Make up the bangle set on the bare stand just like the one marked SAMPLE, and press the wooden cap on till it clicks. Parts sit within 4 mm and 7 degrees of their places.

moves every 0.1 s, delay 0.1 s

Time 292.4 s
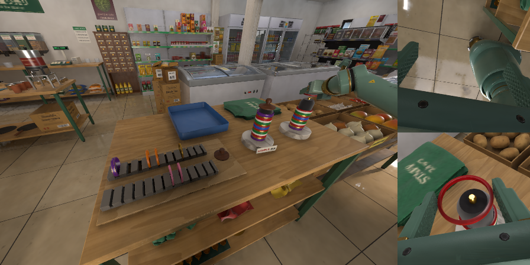C534 R636549407523543587597501474071e621538289 L386549265500600500594500534110e371515196 E480534

R505501503
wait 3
R500500499
R500501499
R500505499
R499510499499500501500
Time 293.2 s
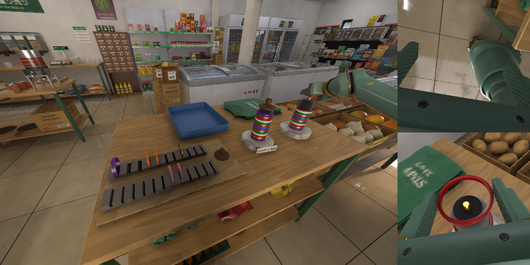C534 R637550408523542588597500474071e620538289 L386549265500600500594500534110e371515196 E480534

R499517499
R499523499499500500500
R500526499499500500500
R500525499
R500520499
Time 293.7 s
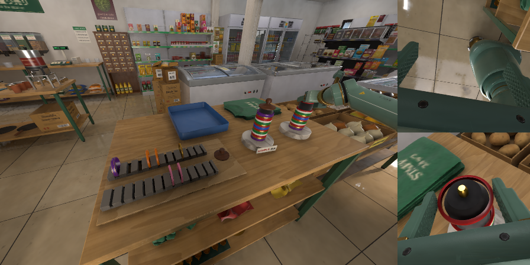C534 R637561408523544587597500474071e621541288 L386549265500600500594500534110e371515196 E480534

R500514499500500500517
R500507499
hold
hold
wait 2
R499498494
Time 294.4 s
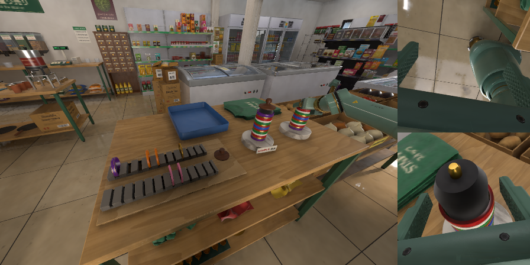C534 R637566408523544587597500474088e621542288 L386549265500600500594500534110e371515196 E480534

R497495487499500501500
R494492476
R491490468498501502500
R488489459497502503500
R484488454496502504500
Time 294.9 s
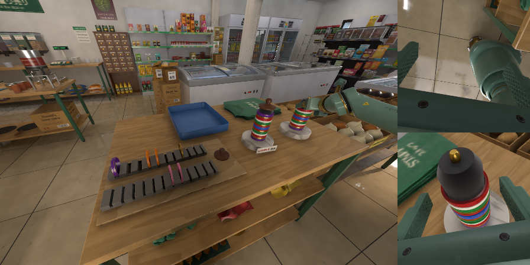C534 R633563396523546586596502473088e628543276 L386549265500600500594500534110e371515196 E480534

R478491454494503506500
R471496457492504508500
R464501461491505509500
R460504464489506511500
R456505467488506511500
